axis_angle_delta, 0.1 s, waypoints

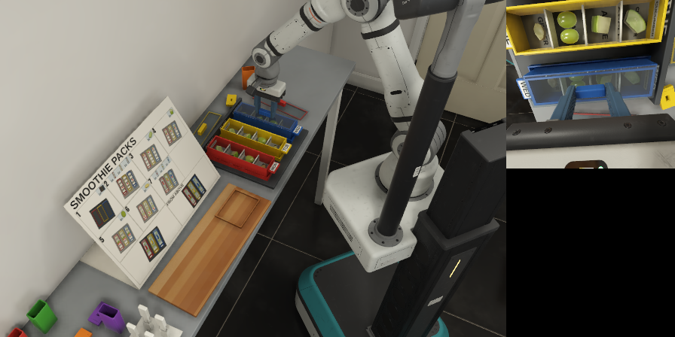R 458 259 930, 0 1 -100, 76 65 0, 43. Base. Camera -616 748 2003, 61 -25 -75, -38 -92 0

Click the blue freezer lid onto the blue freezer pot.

position: 0.0 0.0 -1.2; gripper: 3.0
base: 0.0 0.0 0.0
